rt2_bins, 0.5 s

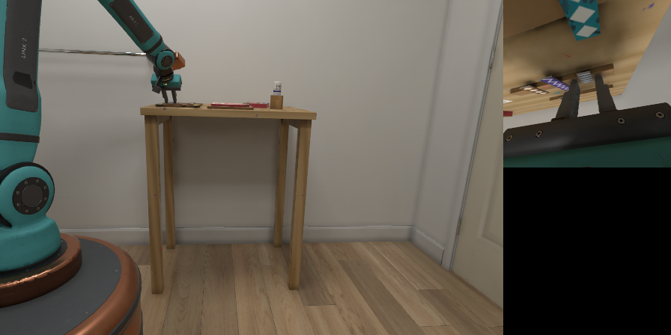R 807 17 825, 66 20 -73, -29 96 0, 25. Camera -444 -681 869, 94 25 -23, 26 -96 3

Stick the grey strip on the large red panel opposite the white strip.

0 128 128 128 128 128 128 211
